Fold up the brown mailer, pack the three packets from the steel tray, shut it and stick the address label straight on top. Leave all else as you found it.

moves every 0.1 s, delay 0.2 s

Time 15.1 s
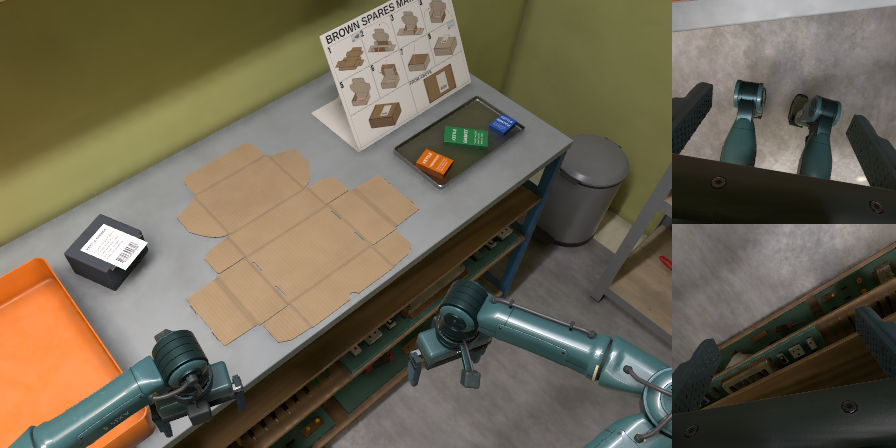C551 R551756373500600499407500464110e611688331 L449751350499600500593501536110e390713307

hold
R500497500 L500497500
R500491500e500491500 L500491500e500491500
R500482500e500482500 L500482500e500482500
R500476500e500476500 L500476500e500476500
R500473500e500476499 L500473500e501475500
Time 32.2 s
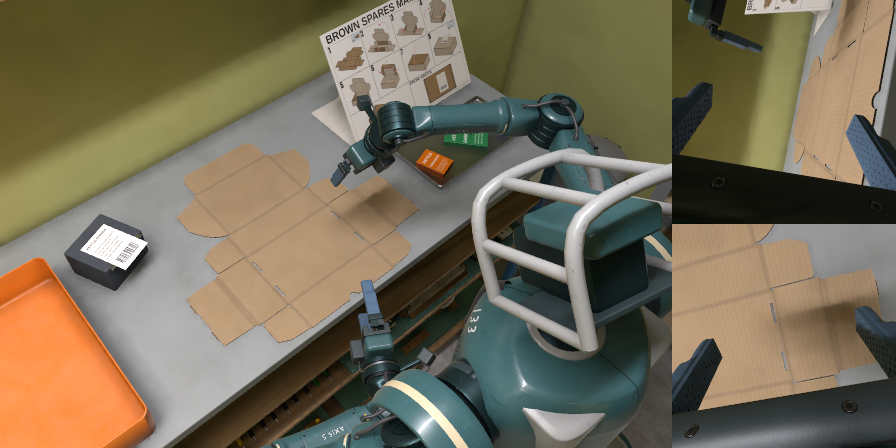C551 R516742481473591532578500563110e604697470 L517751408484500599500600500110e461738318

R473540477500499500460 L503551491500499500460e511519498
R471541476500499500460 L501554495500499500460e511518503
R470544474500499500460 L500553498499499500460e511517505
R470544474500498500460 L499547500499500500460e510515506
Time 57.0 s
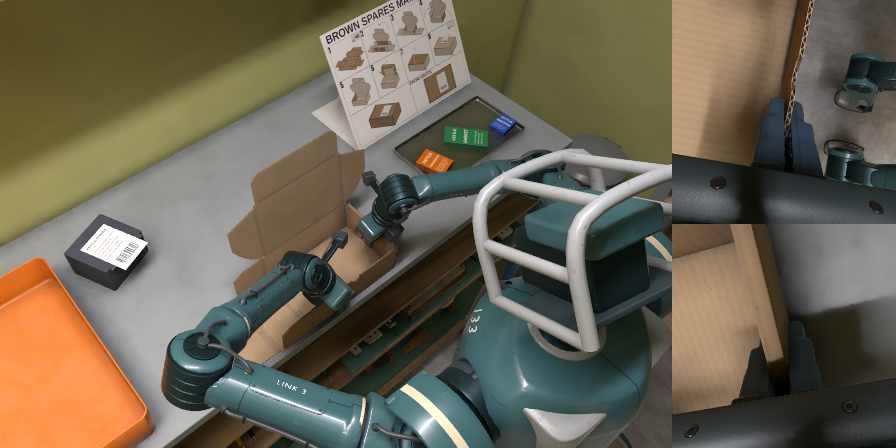C551 R525777460484597520576499565009e605728467 L509771422539586533565499424003e456691344

R497513500
R497518500
R498520500
R498519500498500501500
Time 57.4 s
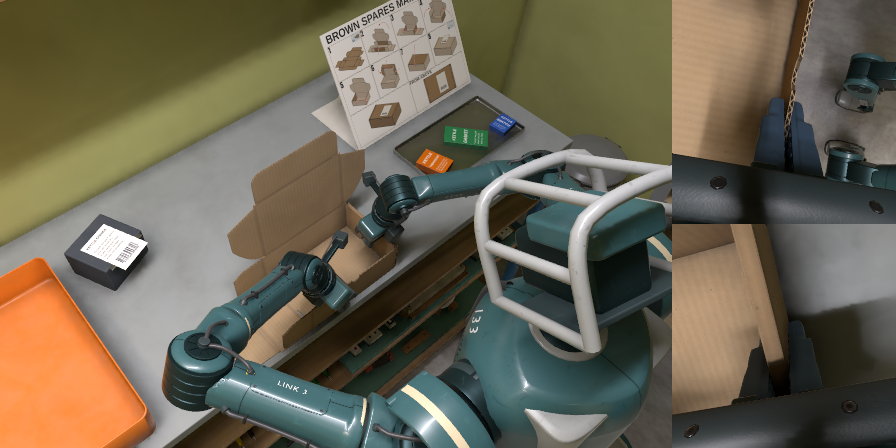C551 R524777460484597521576499565010e605729467 L509771422538586533565500424003e456691344

hold
L498506499
hold
L499501501499500500500
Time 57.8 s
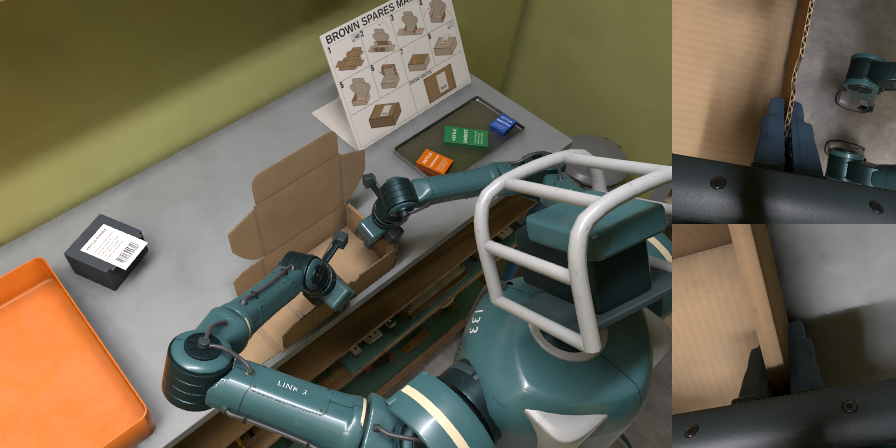C551 R524778460483596521576499565009e606729466 L509771422538586533565500424003e456691344

hold
hold
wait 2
L499501501
hold
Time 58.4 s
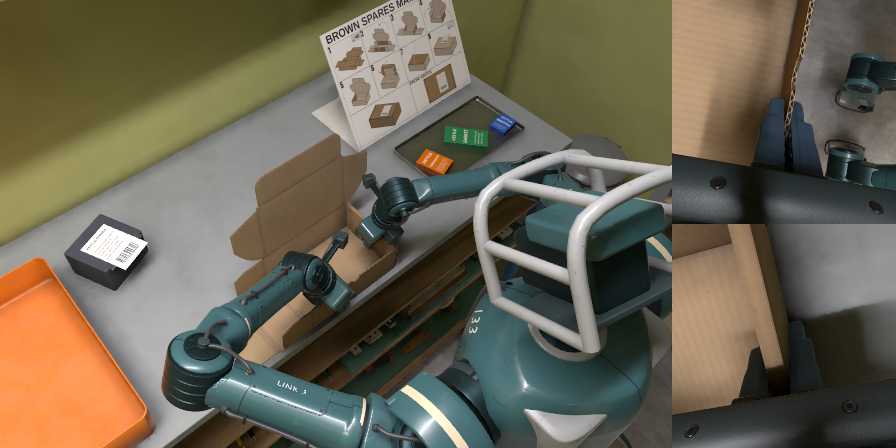C551 R524779460483596521576499565009e606729466 L509771422538586533565500424003e456691344

hold
R499508499 L499501501500500500523
R500503500
R500502500
L498497499499500499500
L491485493498500499500
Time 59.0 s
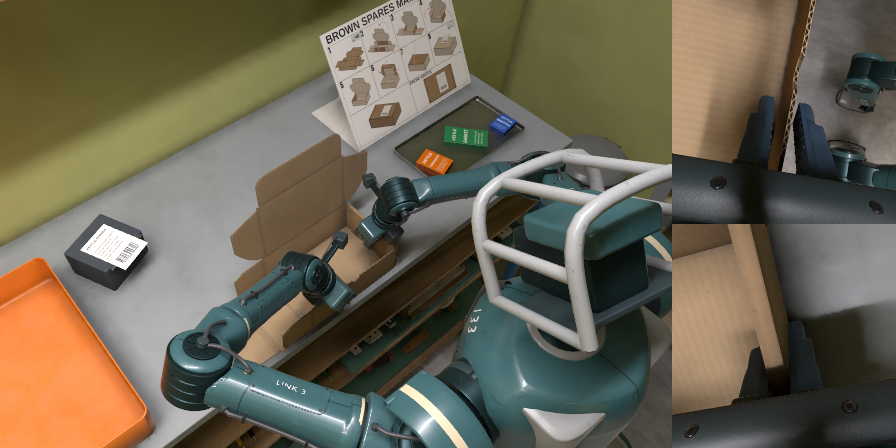C551 R524779460483596521576500565009e606729467 L508771422538586533565500424023e456691344

L483473486498498498500
L476469484496490493500
L473475485492482488500e495497465
L474483488490477484500e497500471
